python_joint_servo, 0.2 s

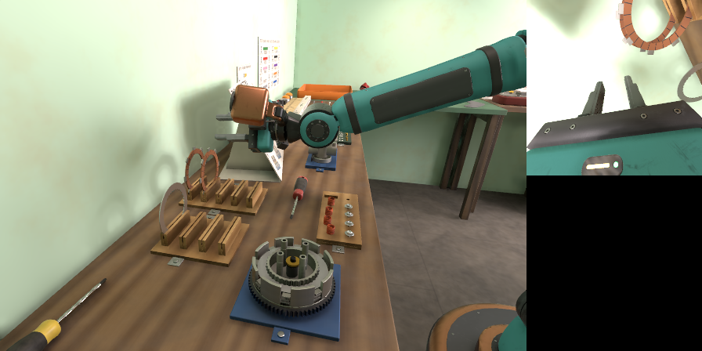R joints -8 2 109 -2 -17 -58, 873 118 190, 98 15 -9, -15 49 -86, 36. Camera 532 744 371, 32 -86 -39, -93 -36 1
arm.servo_j([-0.141, 0.041, 1.910, -0.037, -0.297, -1.004])
arm.gripper.move(0.036)

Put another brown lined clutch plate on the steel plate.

arm.servo_j([-0.113, 0.090, 1.949, -0.048, -0.467, -1.380])
